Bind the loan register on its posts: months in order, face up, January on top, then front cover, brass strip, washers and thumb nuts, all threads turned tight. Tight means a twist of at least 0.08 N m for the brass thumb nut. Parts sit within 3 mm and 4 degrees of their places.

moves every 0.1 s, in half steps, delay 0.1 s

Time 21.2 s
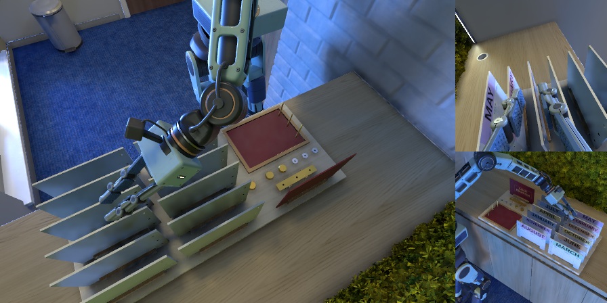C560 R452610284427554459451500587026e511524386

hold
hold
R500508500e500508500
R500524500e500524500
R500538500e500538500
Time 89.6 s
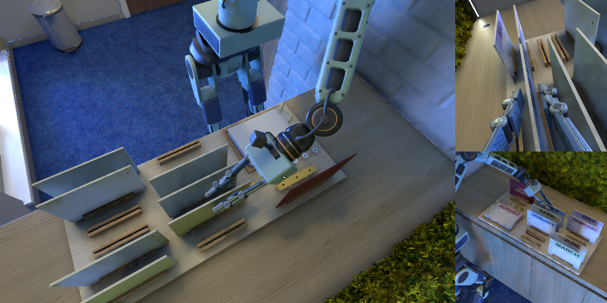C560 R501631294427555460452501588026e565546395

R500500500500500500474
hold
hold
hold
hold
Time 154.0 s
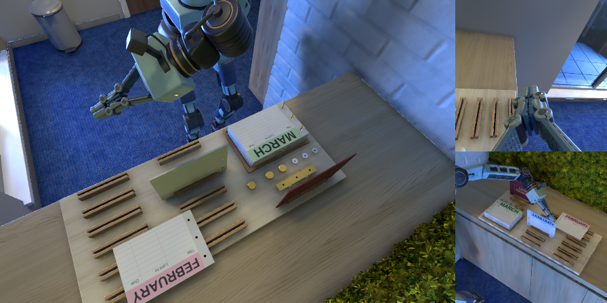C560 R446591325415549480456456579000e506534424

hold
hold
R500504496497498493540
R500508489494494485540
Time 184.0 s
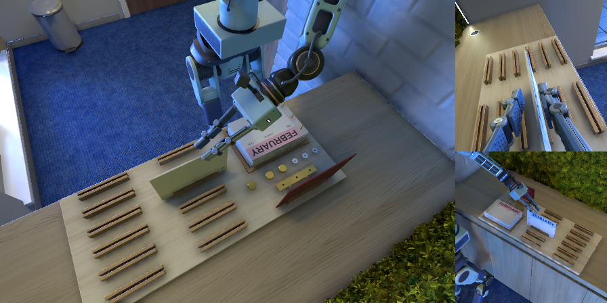C560 R494622322427555459452501588026e564526414

R470520485
R467526484
R472524486
R483516490
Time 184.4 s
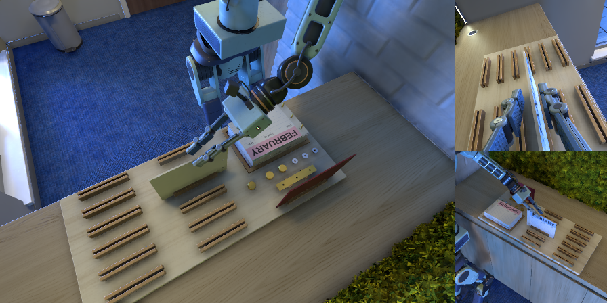C560 R488626319427555459452501588026e564530408

R491508495
hold
hold
R501500502498500501474
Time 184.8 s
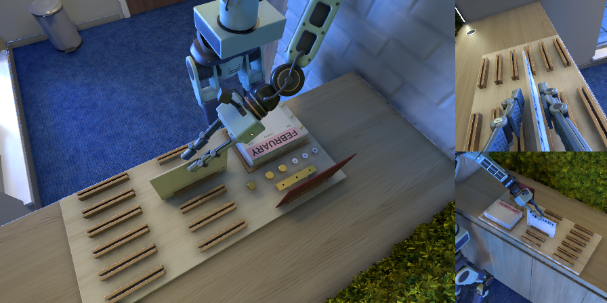C560 R486629318427555459452501588026e565533406

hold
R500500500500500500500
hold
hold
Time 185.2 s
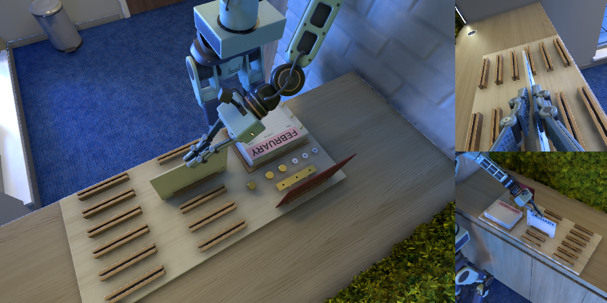C560 R486629318427554459452501587007e565533406

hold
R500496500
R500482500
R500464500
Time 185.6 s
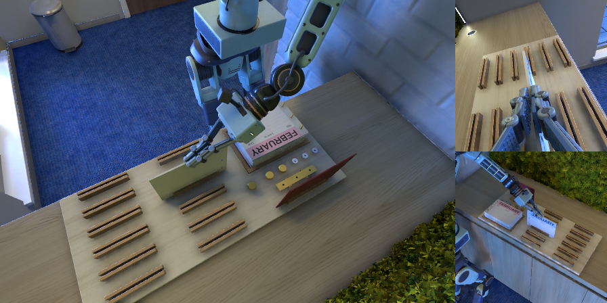C560 R486629318427554459452501588003e565533406

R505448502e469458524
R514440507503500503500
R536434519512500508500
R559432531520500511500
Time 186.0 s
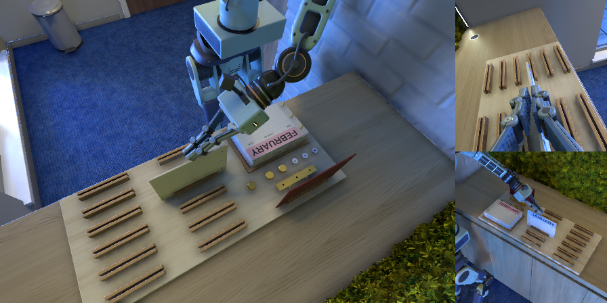C560 R487618319427555459452500587001e559525411

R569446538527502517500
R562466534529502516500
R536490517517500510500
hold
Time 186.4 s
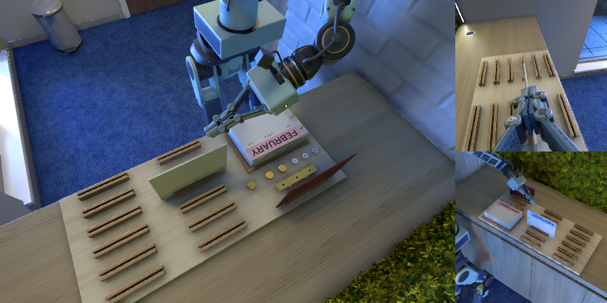C560 R499607325422554468452483586000e557518419

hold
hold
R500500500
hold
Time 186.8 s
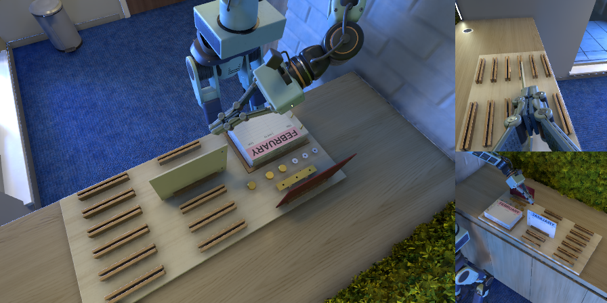C560 R501607327421553470453477585000e557519419

R497510497497500497526
R489526494491500495500
R478544490483500492500
R472560486477500488500
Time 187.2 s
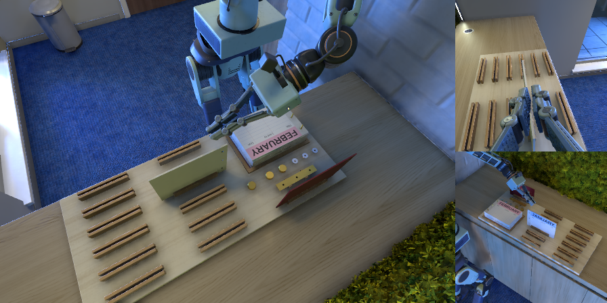C560 R499610326422553468452482586012e558520418

R475558487477500488500
R481542491483500490500
R489526494489500494500
R495514498494500496500
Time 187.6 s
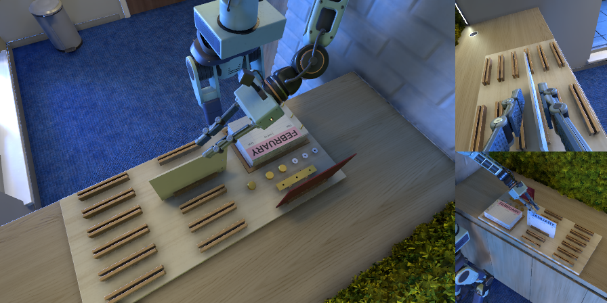C560 R495621323426554460452499588026e563525414

R497508499
hold
hold
hold
R491504493
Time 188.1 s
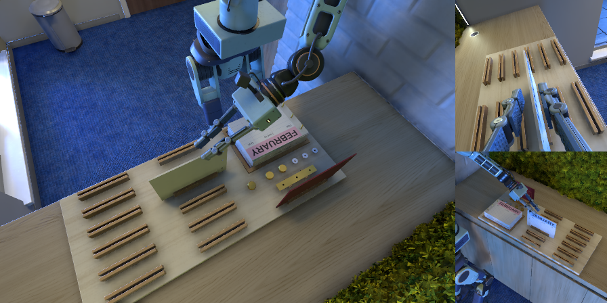C560 R494622323426554459452501588026e565526414

R479510487
R469520483
R466524482499500498500
R471524484
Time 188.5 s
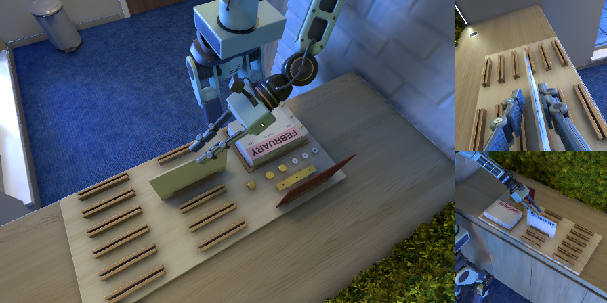C560 R491624321426554459452501588026e565529410

R480518489
R491508495
hold
hold
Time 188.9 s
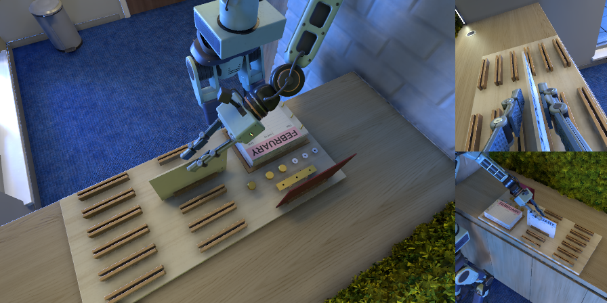C560 R485628317427555459452501588026e565533405

R500500500500500500474
hold
hold
hold
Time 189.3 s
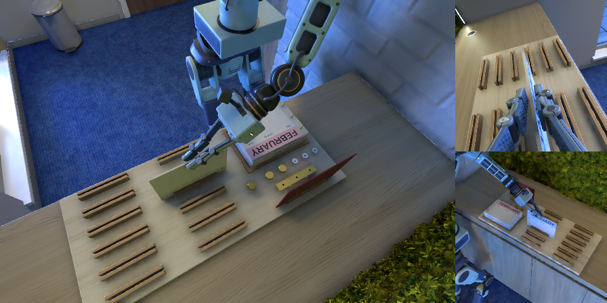C560 R485628317427555459452501588007e565533406

hold
hold
hold
hold
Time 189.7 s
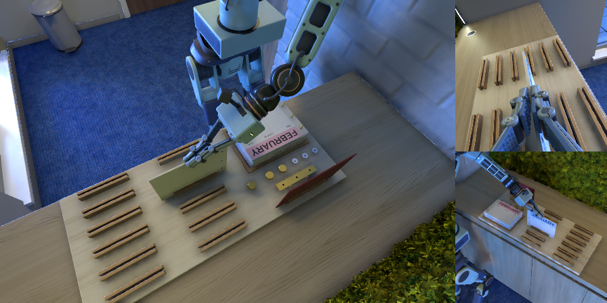C560 R485628317427555459452501588003e565533405

R500490500
R500474500
R503456503
R507444506501500502500
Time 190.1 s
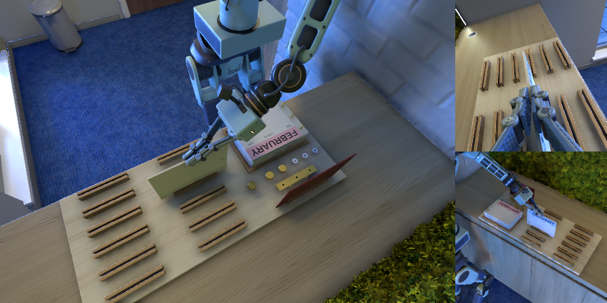C560 R486626317427555459452501588003e563531407

R525436513506500504500
R548430525517500508500
R564436533526500515500
R570454537529500518500
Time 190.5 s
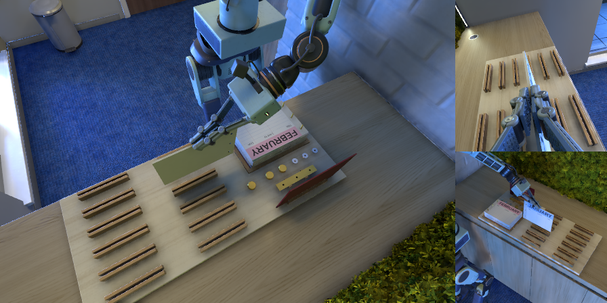C560 R493610322425555464452492587003e557521415

R567480534532500519500
R559504531535500520500
R553520527535500520500
R550528526535500520500
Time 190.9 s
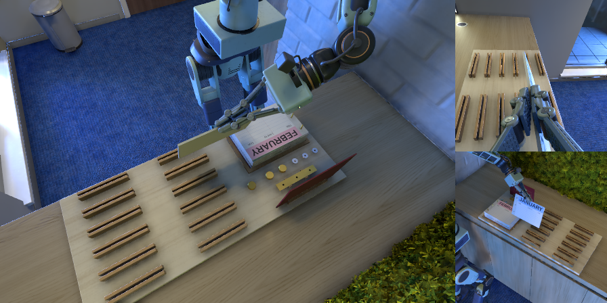C560 R505607329418552475454468583003e559520418

R549528527534500518500
R548528525534500518500
R548526525534500518500
R547526523534500518500
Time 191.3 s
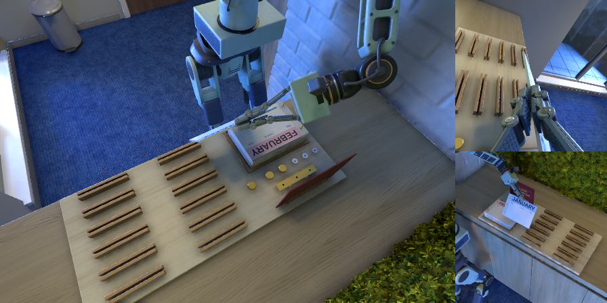C560 R517614335410543489462439569003e568530413

R547526523532500519500e528550475
R548528525534500518500
R546526526534500518500
R548526525532500519500
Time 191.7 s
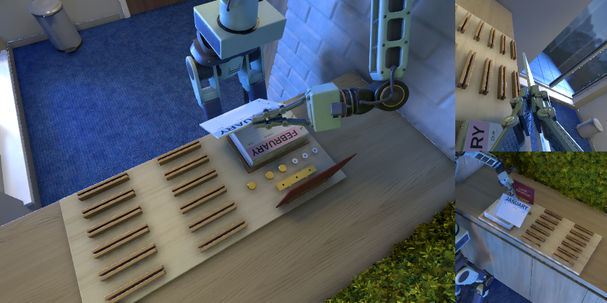C560 R528620341405532498472418551003e574541408

R548526525532500519500
R548526525534500518500
R547528523534500518500
R549536523534500518500
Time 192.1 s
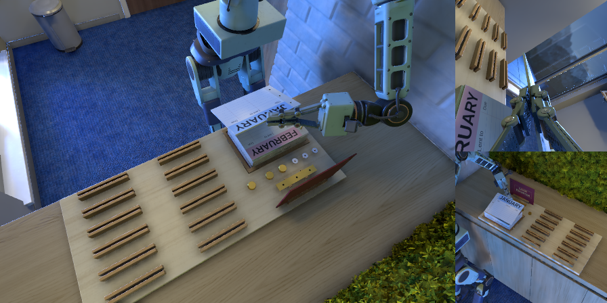C560 R539625347402517504485405528003e581554405

R548550516531500517500
R546570511529500516500
R537570504523500512500
R522552501514500507500
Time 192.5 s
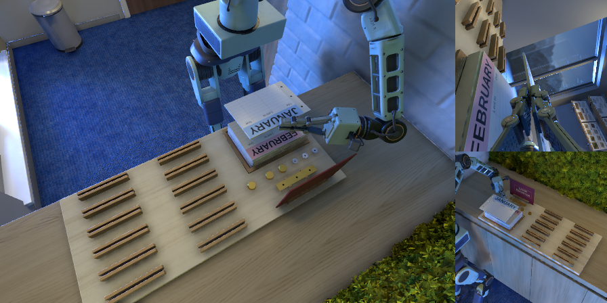C560 R548635350400505507496400508003e586573401

R509528501505500502500
R504516498503500501500
R504510498
R502504499
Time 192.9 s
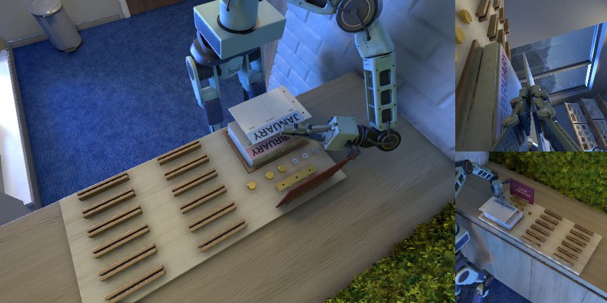C560 R552643350400501507500400502003e587584400

hold
hold
R497506484501500502500
R497510468
R498512464502500504500
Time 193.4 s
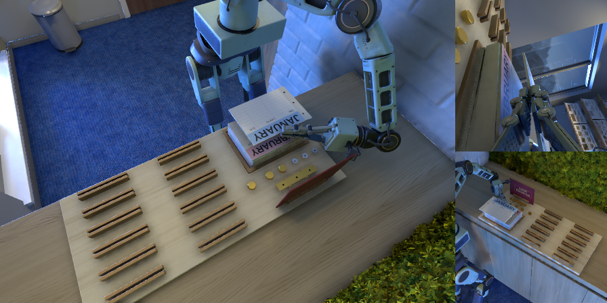C560 R552644349400500507500400501003e586586399

R498510470
R498508481
R498506490
R499506498
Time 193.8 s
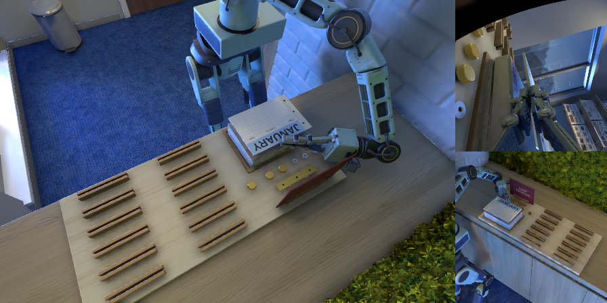C560 R552647343400499508501400501003e584594396

R500506500
R502506499
R500504500
R500502500
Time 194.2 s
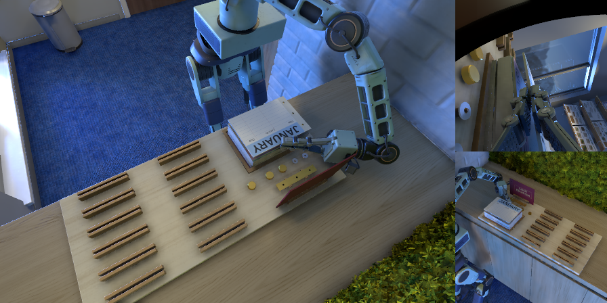C560 R552648342400499507501400501003e583595395

R500502500
hold
hold
hold
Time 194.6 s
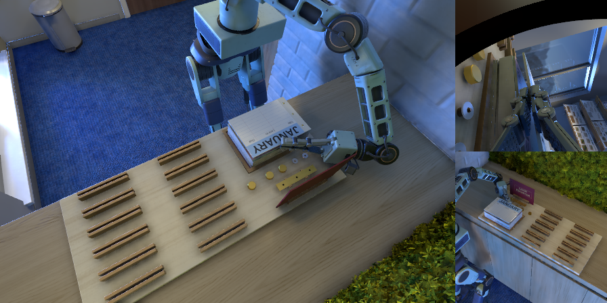C560 R551649342400499507501400501003e583596395

R500500500498500501500
R500500500496500500500
R500500500493500499500
R500498500493500499500
R501498502494500501500
